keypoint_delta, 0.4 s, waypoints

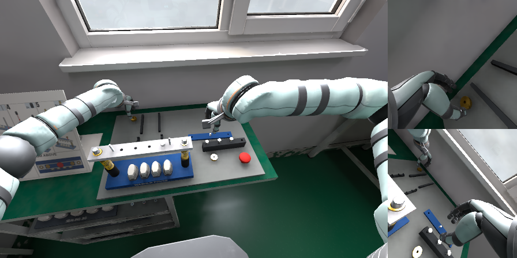R 67 360 328, -1 100 0, -25 -1 97, 32, tips 13 17 105, 20 62 106, 5 61 105. L -278 488 517, 0 100 0, 13 0 -99, 44, tips 13 -11 105, 20 -67 105, 5 -67 105. Base. Head -9 41. Camera 549, 2 76 65, 100 -2 0

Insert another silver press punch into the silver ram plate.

R593578541496500493505501504t500500500i500500500m500500501 L500500500501500496500500504t500500500i500500500m500500500 B500500500
